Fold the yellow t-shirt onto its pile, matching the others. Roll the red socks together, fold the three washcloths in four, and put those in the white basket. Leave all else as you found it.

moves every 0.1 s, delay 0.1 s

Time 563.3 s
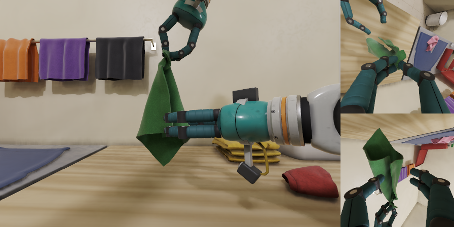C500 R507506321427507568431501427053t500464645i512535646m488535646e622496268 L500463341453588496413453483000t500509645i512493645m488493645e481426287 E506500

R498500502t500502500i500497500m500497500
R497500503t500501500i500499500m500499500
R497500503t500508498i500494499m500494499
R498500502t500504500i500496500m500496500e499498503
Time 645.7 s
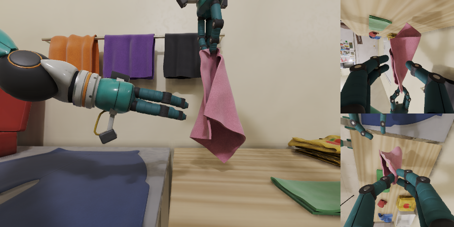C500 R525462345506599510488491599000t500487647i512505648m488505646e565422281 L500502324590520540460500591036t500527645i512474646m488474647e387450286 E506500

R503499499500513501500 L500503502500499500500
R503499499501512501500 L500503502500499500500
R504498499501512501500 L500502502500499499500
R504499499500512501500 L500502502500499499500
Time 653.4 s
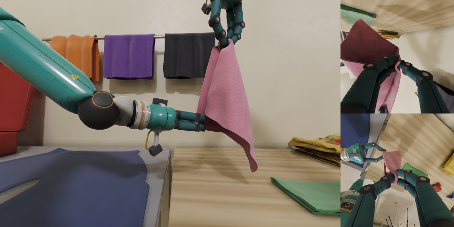C500 R534459342507599508586490549000t500488646i512505648m488505646e571418276 L517510343587514548452500588000t500510647i512494648m488494648e408456303 E506500

Lt500488495i500506496m500510496
Lt500482492i500510494m500514494
Lt500481490i500513493m500516492
hold
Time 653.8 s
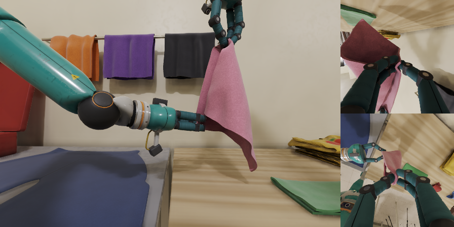C500 R534459342507599508586490549000t500488646i512505648m488505646e571418276 L517510343587514548452500588000t500509647i512494647m488495648e408456303 E506500

Lt500482491
hold
hold
hold
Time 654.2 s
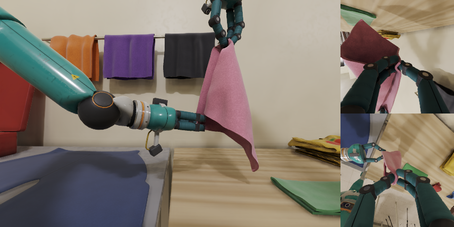C500 R534459342507599508586490549000t500488646i512505648m488505646e571418276 L517510343587514548452500588000t500508646i512495647m488495648e408456303 E506500

hold
hold
hold
hold
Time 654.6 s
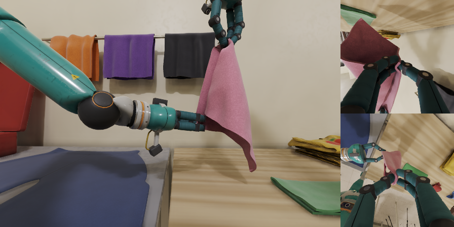C500 R534459342507599508586490549000t500488646i512505648m488505646e571418276 L517510343587514548452500588000t500508646i512495647m488495648e408456303 E506500

hold
hold
hold
hold
R501501499500497500500 L497498501499498502500
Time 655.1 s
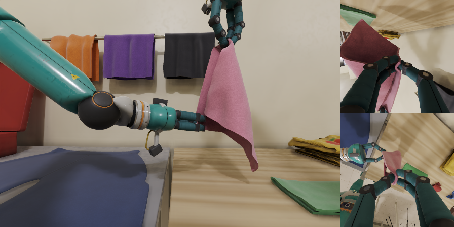C500 R534459342507599508586490549000t500488646i512505648m488505646e571418276 L517510343587514548452500588000t500508646i512495647m488495648e408456303 E506500

R501502498500493500500 L493496501497496503500
R502503496501491500500 L492495501495496504500
R503503496501490500500 L491495501495495505500
R503503496501488500500e514506501 L491493501494495505500
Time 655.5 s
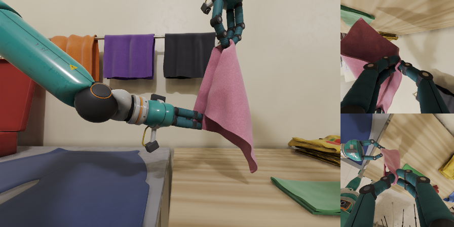C500 R535460341506599509581490558000t500488646i512505648m488505646e574418275 L514509344583520551447502585000t500508646i512495647m488495648e408449300 E506500

R503504496501487500500e516509503 L491492501494494506500
R504505496501486500500 L490492502493493507500
R504505496501486500500 L491491501493493507500e503474488
R503505495501485500500 L491490501493493507500e503475487
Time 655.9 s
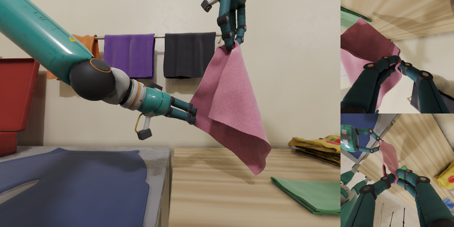C500 R536461339504599512569489571000t500488646i512505648m488505646e579420276 L510506345577531556440504580000t500508646i512495647m488495648e409440297 E506500

R503505495501484500500 L491489501492493507500e506472486
R504504495501484500500 L492487501492493507500e511468484
R505505495501484500500 L494487501492493508500e516467482
R505506495501484500500e514509500 L494487500491492508500e520466480
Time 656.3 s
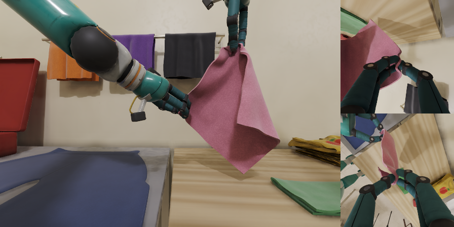C500 R537464337501599514550487586000t500488646i512505648m488505646e585422274 L505502345567545559431506573000t500508646i512495647m488496648e411429291 E506500

R504505495501484500500e515512502 L495486500492492507500e523466478
R503504495501485500500 L496486501493493507500e515476483
R503505496500487500500 L497488501494493506500e503491492
R503504497501488500500 L497489500494493505500e497498497
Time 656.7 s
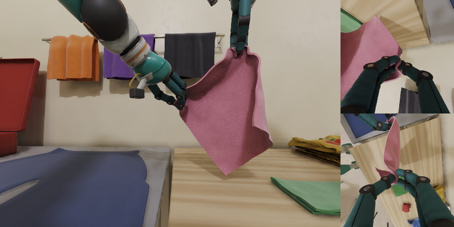C500 R539466335498599515528486595000t500488646i512505648m488505646e591425274 L503496346554559560423506564000t500508646i512495647m488495648e418416283 E506500

R503504496501487500500 L497489500493493506500e498499498
R503504495501486499500 L499488498492494507500e501498498
R504505495501486499500 L500488498492494507500e504498499
R503504496500487500500 L500489498493494506500e506498500
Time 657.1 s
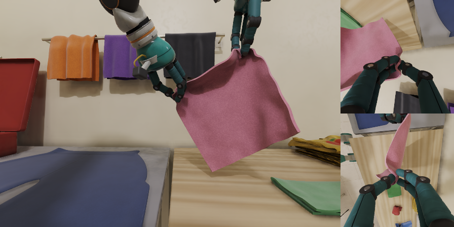C500 R540468333495599516509485598000t500489646i512505648m488505646e595427273 L502491346543569558417505555000t500508646i512495647m488495648e418415281 E506500

R503504497500488500500 L500490499494494505500e507497500
R502503497501489500500 L501491499495495505500e507498501
R502503497501491500500 L501492498495496505500e506500502
R502502498500494500500 L501494498496497503500e504501502
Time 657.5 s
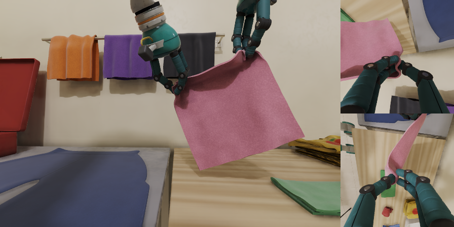C500 R541470331492598516489483598000t500489646i512505648m488505646e599430272 L501486345530578554412502547000t500508646i512495647m488495648e421414282 E506500

R501501499500497500500
hold
hold
hold
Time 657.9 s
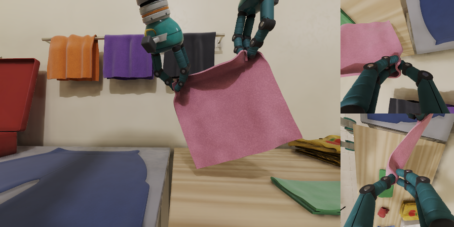C500 R542470331491598516485483597000t500489646i512505648m488505646e600430272 L501485344528580553411501545000t500508646i512495647m488495648e421414282 E506500

hold
hold
hold
hold
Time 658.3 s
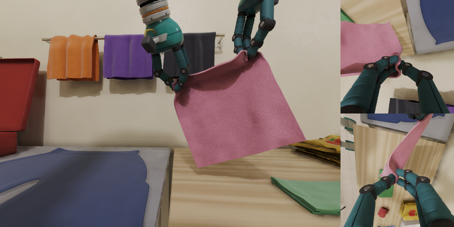C500 R542470331491598516485483597000t500489646i512505648m488505646e600430272 L502485344528580553411501545000t500508646i512495647m488495648e421414282 E506500

hold
hold
hold
hold
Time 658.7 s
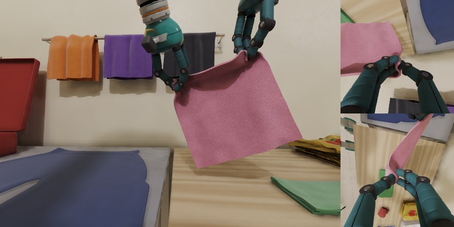C500 R542470331491598516485483597000t500489646i512505648m488505646e600430272 L502485344528580553411501545000t500508646i512495647m488495648e421414282 E506500

hold
hold
hold
hold
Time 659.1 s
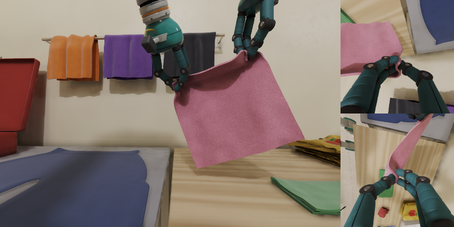C500 R542470331491598516485483597000t500489646i512505648m488505646e600430272 L502485344528580553411501545000t500508646i512495647m488495648e421414282 E506500

hold
hold
hold
hold
